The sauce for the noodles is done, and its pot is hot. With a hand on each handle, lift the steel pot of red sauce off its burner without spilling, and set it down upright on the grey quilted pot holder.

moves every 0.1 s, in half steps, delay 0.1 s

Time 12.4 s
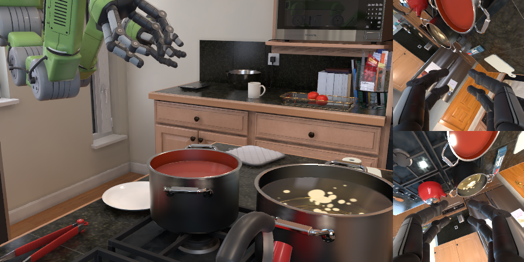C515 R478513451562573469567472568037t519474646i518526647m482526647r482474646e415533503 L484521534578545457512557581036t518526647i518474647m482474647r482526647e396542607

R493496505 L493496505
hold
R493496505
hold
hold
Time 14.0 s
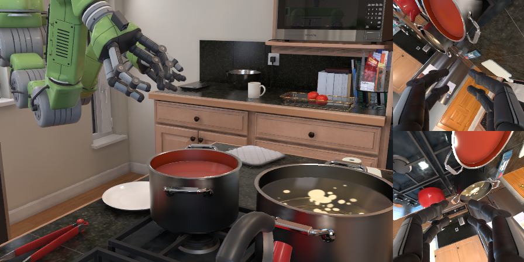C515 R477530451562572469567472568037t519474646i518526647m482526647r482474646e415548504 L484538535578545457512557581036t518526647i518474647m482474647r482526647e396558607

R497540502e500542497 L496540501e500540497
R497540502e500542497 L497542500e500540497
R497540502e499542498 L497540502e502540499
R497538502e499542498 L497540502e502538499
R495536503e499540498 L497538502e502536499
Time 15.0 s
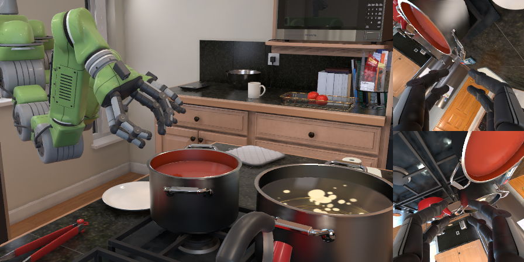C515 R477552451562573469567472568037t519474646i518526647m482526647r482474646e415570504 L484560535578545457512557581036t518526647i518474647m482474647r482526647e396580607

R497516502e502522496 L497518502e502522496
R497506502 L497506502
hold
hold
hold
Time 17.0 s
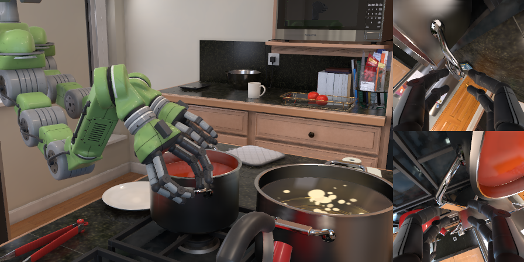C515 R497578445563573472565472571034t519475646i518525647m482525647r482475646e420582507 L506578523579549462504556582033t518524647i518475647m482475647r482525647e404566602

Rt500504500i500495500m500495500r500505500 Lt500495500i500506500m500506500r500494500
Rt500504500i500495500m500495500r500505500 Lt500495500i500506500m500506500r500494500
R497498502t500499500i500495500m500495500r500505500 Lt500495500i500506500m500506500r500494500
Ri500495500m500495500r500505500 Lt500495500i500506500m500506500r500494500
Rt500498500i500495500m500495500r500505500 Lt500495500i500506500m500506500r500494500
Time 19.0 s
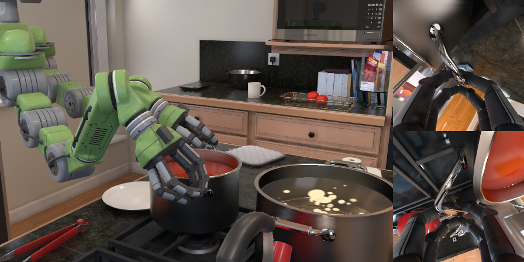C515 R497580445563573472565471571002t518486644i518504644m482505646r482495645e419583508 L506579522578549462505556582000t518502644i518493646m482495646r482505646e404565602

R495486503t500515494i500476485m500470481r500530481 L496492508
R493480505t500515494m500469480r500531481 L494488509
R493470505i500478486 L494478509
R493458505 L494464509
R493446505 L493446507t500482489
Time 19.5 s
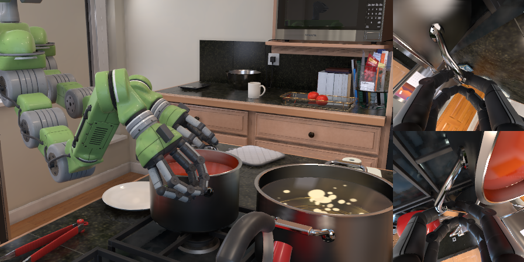C515 R498579445563573473564471571000t518488643i518501643m482505646r482495645e419583508 L506579522578550462504556583000t519503645i518493646m482495646r482505646e404565602

R491434504t500515494i500476485m500468480r500532480 L491426509
R486432505 L488418511
R481432508 L483424514
R481448508 L485440513
R486462505 L488452511
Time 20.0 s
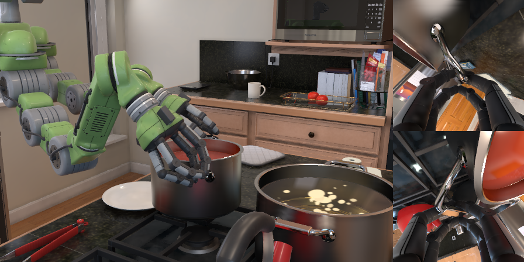C515 R498570445563572473564471571000t518489644i518501643m482505646r482496646e421577506 L506571522578550463504556583000t519504645i518494646m482495646r482505646e405561601

Rt500516492i500475484m500466478r500532478
hold
hold
R491474511 L490464517
R491472519 L488462525498498497500
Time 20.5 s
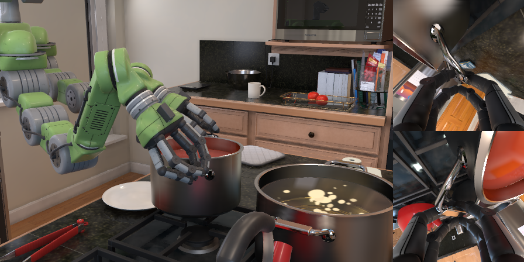C515 R498569445563573473564471571000t518489643i518501643m482505646r482496646e421576506 L507571522578550463504556583000t519504645i518494646m482495646r482505646e405560601

R499472530498500501500 L492460537
R507472541498498501500 L497460548496496498500
R515472556500498500500 L504460561496494498500
R520474567500498500500 L506462574498492497500
R526474582500496500500 L508462587498492497500
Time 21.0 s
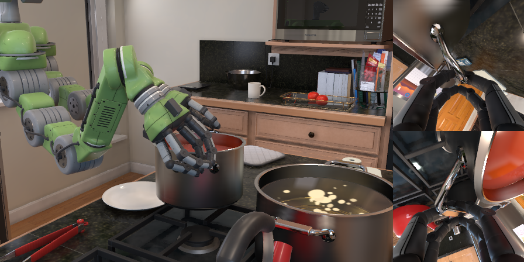C515 R502568454564572474562471573000t518489643i518501643m482505646r482496646e423578509 L508570531579550465502556583000t519504645i518494646m482495646r482505646e406567604

R530472591498494501500 L509464599499492498500
R534472601498492501500 L510464608499490498500
R538474606500492500500 L512466611499488498500
R539476607501492502500 L514468613499488498500
R539476607501492502500 L514468613499490498500
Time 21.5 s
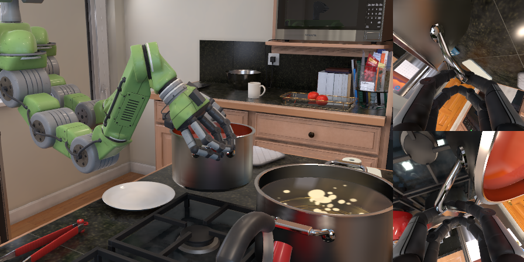C515 R514568478566572480555471578000t518489643i518501643m482505646r482496646e431581520 L514569556582549471495556583000t519504645i518494646m482495646r482505646e408578614

R538474606498492501500 L512468611499490498500
R537476608498492501500 L511472610499488498500
R536478607500492500500 L511474610499488498500
R538478606500492500500 L511474610499488498500
R538478606500494500500 L510476608500488500500
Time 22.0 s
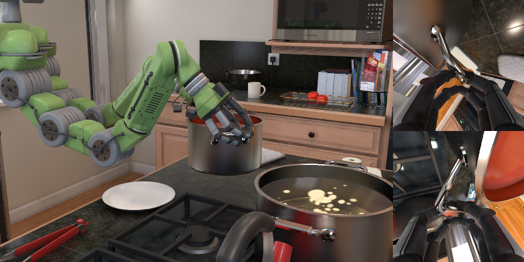C515 R527568506567572486548471583000t518489643i518501643m482505646r482496646e438581534 L520568583585549479488557582000t519504645i518494646m482495646r482505646e411584625

R538478606500494500500 L510478608500488500500
R538480606500492500500 L510478608499490498500
R538480606498492501500 L509478606499490498500
R536480607498492501500 L511480605500488500500
R535480605500492500500 L511480605500488500500
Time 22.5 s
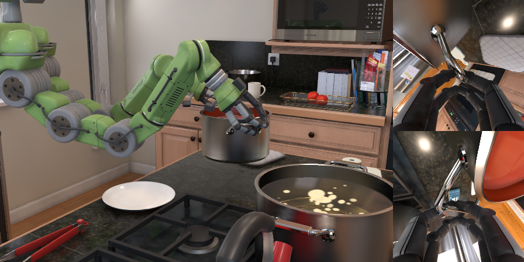C515 R541569536568573492540472587000t518489643i518501643m482505646r482496646e446579551 L526569612586549487480557580000t519504645i518494646m482495646r482505646e415588639

R537482604500492500500 L509482604499490498500
R537482604499492498500 L509482604499490498500
R535484605499492498500 L509484604502488499500
R535484605500492500500 L509484604502488499500
R536484602500492500500 L509486599499490498500
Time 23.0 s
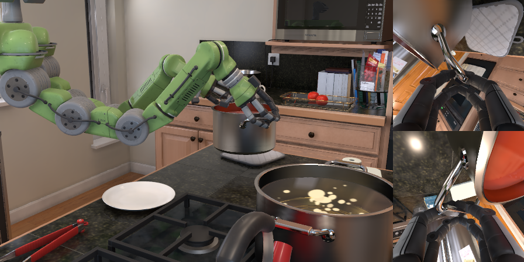C515 R554571564568573499532472590000t518489643i518501643m482505646r482496646e450574565 L532571638587549496472556578000t519504645i518494646m482495646r482505646e417589650

R536486602499492498500 L509488599499490498500
R532488597500494497500 L508492595499490498500
R529488592500494497500 L506492589499490498500
R524488579500494500500 L503490577502492499500
R517488566500496500500 L501488563502492499500
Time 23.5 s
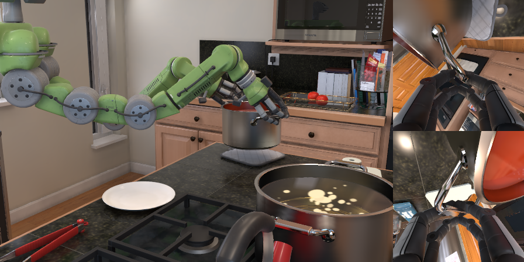C515 R565575587568573504525472593000t518489643i518501643m482505646r482496646e452567575 L537575659587549502467557575000t519505645i518494646m482495646r482505646e418589659

R510484549500498497500 L499490550
R504484537500498497500 L495488538499496498500
R499480523 L491484526499496498500
R494476512 L490480517
R490472503
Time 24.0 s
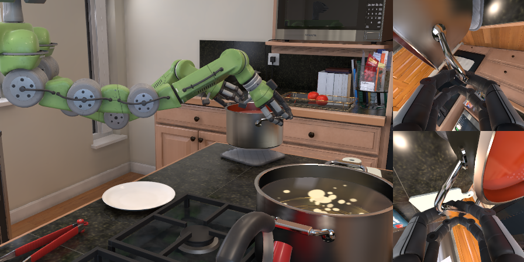C515 R570579599568573507522471593000t518489643i518501643m482505646r482496646e453559581 L540578670587549505464557574000t519505645i518495646m482495646r482505646e419589664

L488476504
hold
hold
R483476493 L486480500
R483484493 L484488499
R481500491 L483502497
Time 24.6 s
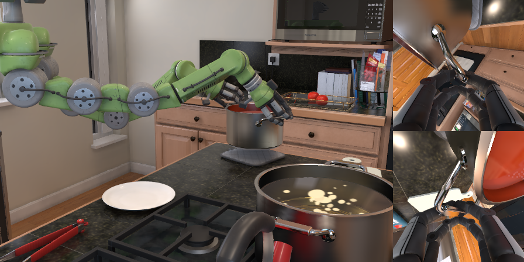C515 R570579599568573507521471593000t518489643i518501643m482505646r482496646e453559581 L540579670587549505464556574000t519505645i518494646m482495646r482505646e418590664

R481508491 L483512497
R483512493 L484516499
R487504495 L487510499
R488496494 L488500501
R488490494 L486494500
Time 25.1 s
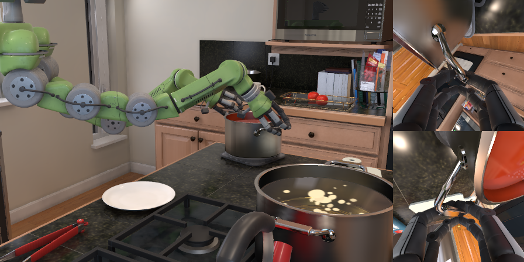C515 R569588598568573507522471593000t518489643i518500643m482505646r482496646e452567581 L539587670587549505464556574000t519505645i518495646m482495646r482505646e415595664

R488486496 L487496502
R489486498498502501500 L492498503
R492486499
hold
hold
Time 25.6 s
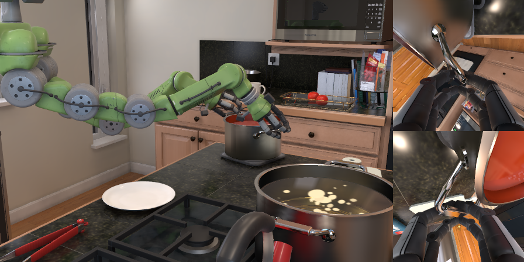C515 R569589598569572506522471593000t518489643i518500643m482505646r482496646e452567581 L538588669588548505464557574000t519504645i518494646m482495646r482505646e415596664

hold
R493494500t500514494i500480487m500470481r500529482 L492504503t500484491i500527483m500527483r500473483
Rt500503499i500497497m500489493r500510493 Lt500499497i500509493m500509493r500491493
Rt500490502i500518503m500512499r500487500 Lt500516501i500488499m500487500r500513500
Rt500486503i500526504m500521501r500479501 Lt500517502i500481500m500479501r500521501
Rt500485502i500527503m500520501 Lt500519503i500480501
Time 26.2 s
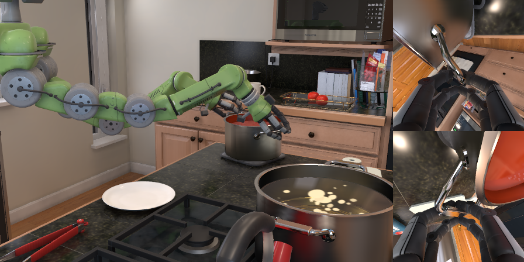C515 R569590598569572506522471593001t518486644i518503643m482506645r482494645e452567581 L538588669588548506464557574000t519507644i518491645m482493644r482507644e415596664

Rt500490501i500521501m500513501r500487501 Li500484501
Rt500497500i500507500 Li500495500
R497506500t500501500i500499500 L502504499
R497500500t500503500 L500500500i500503500
R495492496i500496500 L495492503
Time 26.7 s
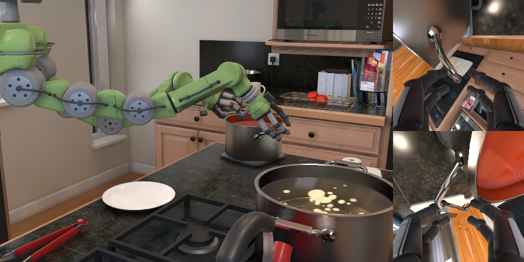C515 R568588598569573506522472593040t518472647i518529647m482526646r482474647e452565581 L538589670587549505464557574038t519526647i518472646m482474647r482526647e415595664

R491478494 L486480508
R487464492 L478470511
R479450491 L466460511
R470438489 L453450513
R463432489 L445448512
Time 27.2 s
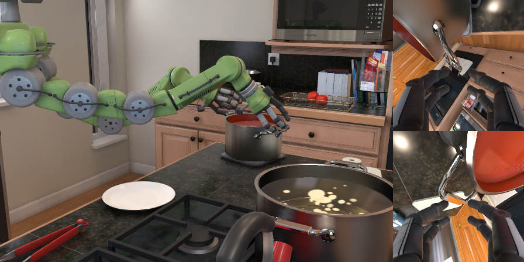C515 R567582596568573506522472593036t518474647i518526647m482526646r482474647e452565580 L534583672587549505464557574036t519526647i518474646m482474647r482526647e414595665

R458430488 L440446508
R454432491 L439450507
R453434492 L437452505e496504505
R459442494 L446460504e498502504
R470460496 L461472503e500498503
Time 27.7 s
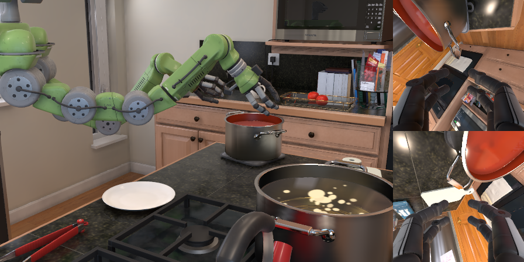C515 R556565593569572506522471593036t518474647i518526647m482526646r482474647e452565580 L519570674587548505464557574036t519526647i518474646m482474647r482526647e411597667

R483478497 L477482502e500494503
L490494500e501498502
R497496500 Le503498500
hold
hold
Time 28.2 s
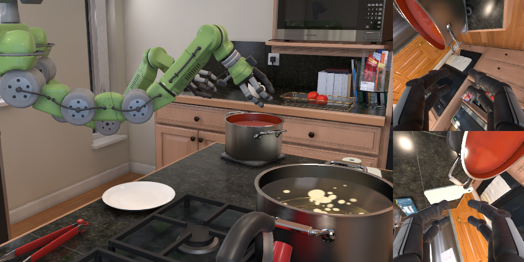C515 R553559593568573506522472593036t518474647i518526647m482526646r482474647e452564579 L513567674587549505464557574036t519526647i518474646m482474647r482526647e411597667

R496498501
hold
hold
R496498498
hold
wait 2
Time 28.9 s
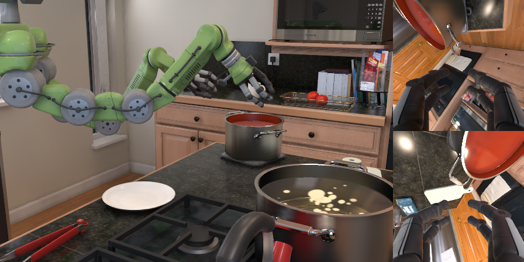C515 R552559592568573506522472593036t518474647i518526647m482526646r482474647e452564579 L514567674587549505464557574036t519526647i518474646m482474647r482526647e411597667

hold
hold
hold
hold
hold
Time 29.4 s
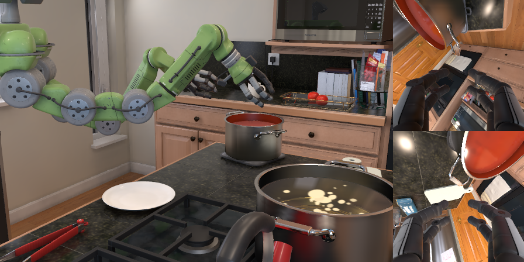C515 R552559592568573506522472593036t518474647i518526647m482526646r482474647e452564579 L514567674587549505464557574036t519526647i518474646m482474647r482526647e411597667

hold
hold
hold
hold
hold
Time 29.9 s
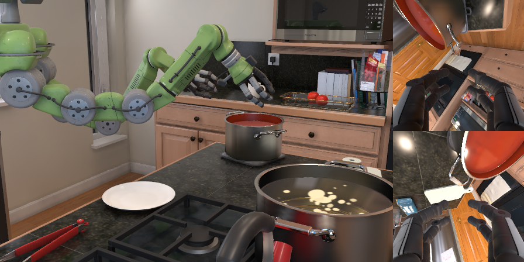C515 R552559592568573506522472593036t518474647i518526647m482526646r482474647e452564579 L514567674587549505464557574036t519526647i518474646m482474647r482526647e411597667

done
